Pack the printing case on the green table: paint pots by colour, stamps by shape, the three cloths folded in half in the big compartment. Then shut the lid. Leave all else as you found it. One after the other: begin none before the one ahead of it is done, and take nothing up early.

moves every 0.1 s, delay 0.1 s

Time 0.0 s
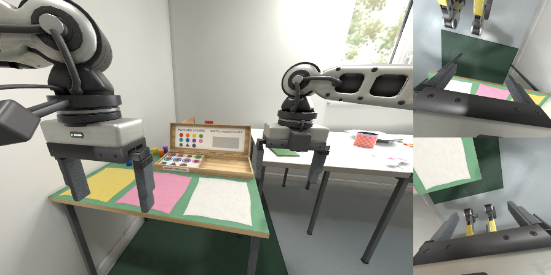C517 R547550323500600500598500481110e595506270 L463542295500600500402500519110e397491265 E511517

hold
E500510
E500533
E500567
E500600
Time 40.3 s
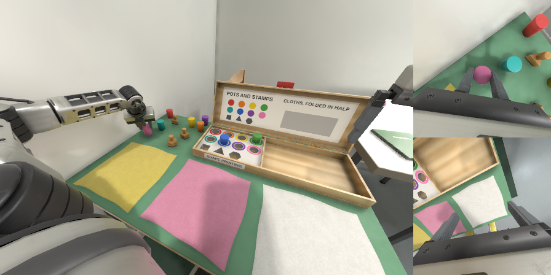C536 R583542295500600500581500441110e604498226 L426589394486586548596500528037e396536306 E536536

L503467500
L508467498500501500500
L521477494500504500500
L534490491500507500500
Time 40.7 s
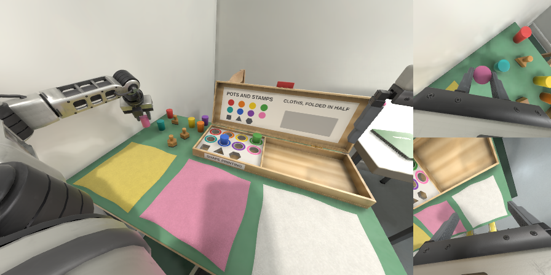C536 R583542295500600500581500441110e604498226 L428577394486586548596500527037e396536307 E536536

L542498489500509500500
L544500488500509500500
L544500487500509500500
L544500487500509500500
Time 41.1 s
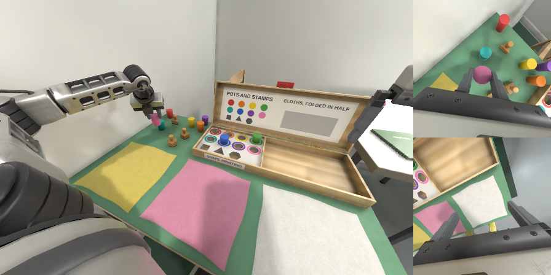C536 R583542295500600500581500441110e604498226 L447574389493586550599500514037e400534312 E536536

L544500488500509499500
L544499488500509499500
L544500488499509500500
L544500487499509500500e518492516
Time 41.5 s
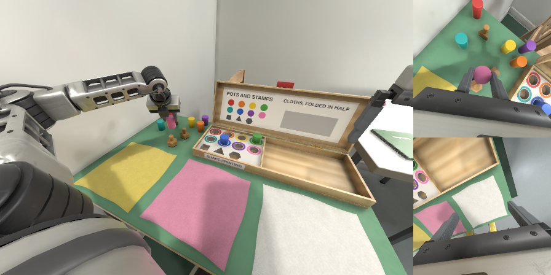C536 R583542295500600500581500441110e604498226 L465574383500586551600500501037e406533318 E536536

L543500487500509500500e519491515
L543499487500509500500e519492515
L544500488500509500500e522495516
L544500488500509500500e525493516
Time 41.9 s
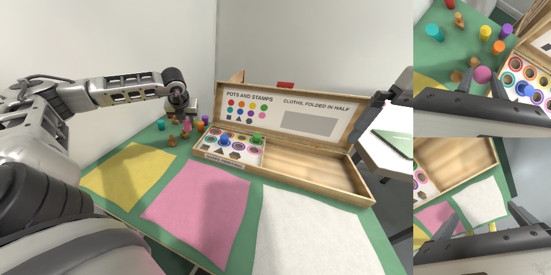C536 R583542295500600500581500441110e604498226 L484574378506587550599500488037e415529325 E536536

L544500488500509500500
L544499488500509499500
L543500487500509499500
L543499487500509500500
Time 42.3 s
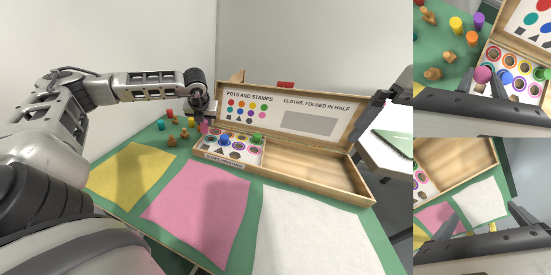C536 R583542295500600500581500441110e604498226 L500574373512587549597500476037e424527330 E536536

L544499487500509500500
L544500487500509500500
L544500487500509500500e533494508
L544499487500509499500e534493506
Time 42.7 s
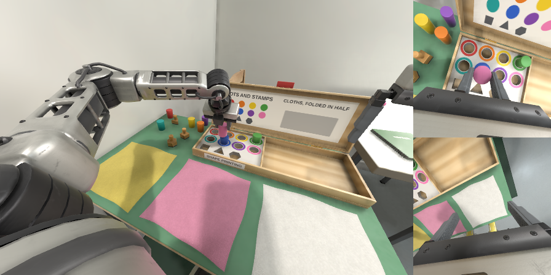C536 R583542295500600500581500441110e604498226 L519574367518587547593500464037e437526335 E536536

L543499487500509499500
L543500487500509500500
L542501487500509500500
L538504488500508500500
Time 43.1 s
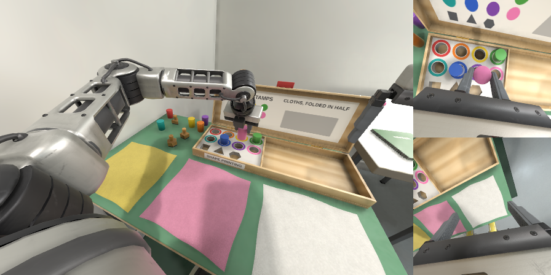C536 R583542295500600500581500441110e604498226 L540574361525587543587500450037e456524337 E536536

L525512492500506500500
L512519497
L503520499
L501515500
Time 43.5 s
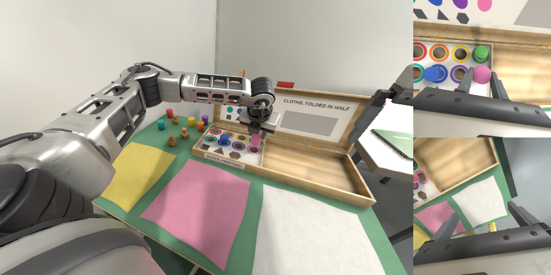C536 R583542295500600500581500441110e604498226 L549580358527587541583500444037e462527337 E536536

L500508500
hold
L500500500
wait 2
L499501500
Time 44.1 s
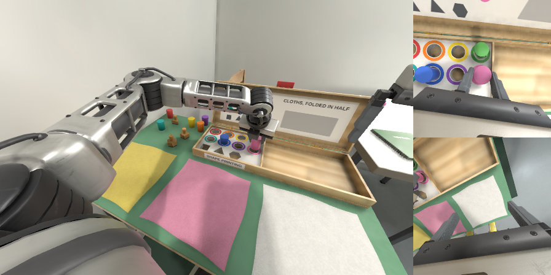C536 R583542295500600500581500441110e604498226 L549583358528587541583500445037e462528337 E536536

L499502499
L500503499
L500504500
L500506500
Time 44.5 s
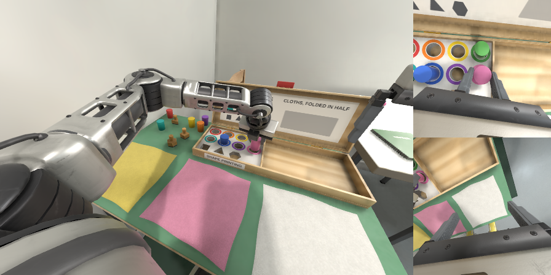C536 R583542295500600500581500441110e604498226 L549584358528587541583500444037e462529337 E536536

L500506500
L500506500
L500506500
L500506500
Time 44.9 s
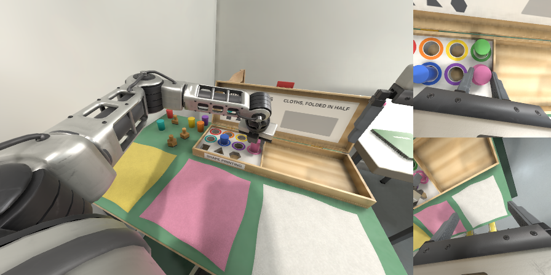C536 R583542295500600500581500441110e604498226 L549587358528587541583500445037e462530337 E536536

L500505500
L500505500
L500506500
L500506500
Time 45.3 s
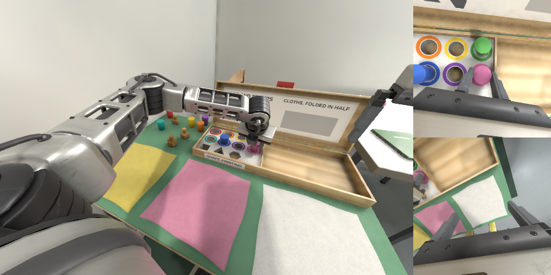C536 R583542295500600500581500441110e604498226 L549589358528587541583500445037e462531337 E536536

L500504500
hold
hold
L500501500500500500510
hold
